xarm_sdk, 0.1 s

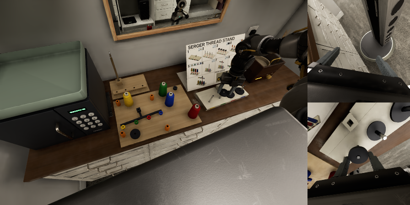R 399 -608 995, -15 9 -98, -52 -86 0, 57. L 123 201 910, -9 -66 -75, -57 65 -51, 110. Base. Head -22 57. Camera 115 -26 1620, 50 -20 -84, -37 -93 0
right.set_servo_cartesian([399.1, -607.6, 994.9, -179.9, 10.2, -31.2])
right.set_gripper_position(439)
left.set_servo_cartesian([122.9, 201.5, 909.5, -145.8, -25.7, -155.0])
left.set_gripper_position(850)
base.move(0.0, 0.0, 0.0)
head.move(-22.0, 57.1)

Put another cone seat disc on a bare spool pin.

right.set_servo_cartesian([399.5, -606.8, 964.7, -179.9, 10.2, -31.1])
right.set_gripper_position(364)
left.set_servo_cartesian([122.8, 201.6, 909.6, -145.8, -25.7, -155.0])
head.move(-21.8, 57.1)
